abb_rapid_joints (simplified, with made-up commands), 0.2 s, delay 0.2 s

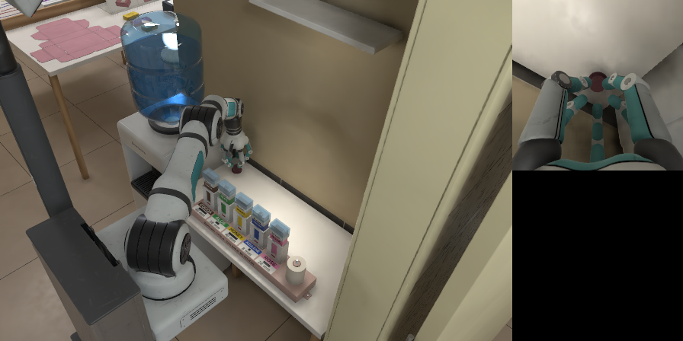R joints -37 74 49 -4 55 -36, 644 428 53, 6 -2 -100, 26 97 0, 38, tips 0 -29 146, 25 -8 146, 15 21 146, -16 21 146, -25 -8 146. Torso joints 785. Base. Camera -191 -551 1185, 51 53 -68, 74 -68 3
MoveAbsJ [-37.2,74.0,48.8,-3.6,54.8,-35.9], v10, fine, tool0;
g_MoveTo 37.8;
Set_thumb [0.0,-28.6,146.4];
Set_index [24.6,-8.4,146.1];
Set_middle [15.3,21.1,145.8];
Set_ring [-15.5,21.0,145.7];
Set_little [-24.6,-8.3,146.0];
Set_torso [784.8];
Set_base [0.0,0.0,0.0];

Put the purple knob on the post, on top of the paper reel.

MoveAbsJ [-37.2,74.4,48.8,-3.6,54.3,-35.8], v10, fine, tool0;
g_MoveTo 41.6;
Set_thumb [0.0,-29.1,147.3];
Set_index [27.4,-9.2,147.0];
Set_middle [16.9,23.1,146.7];
Set_ring [-17.3,23.1,146.6];
Set_little [-27.4,-9.1,147.0];
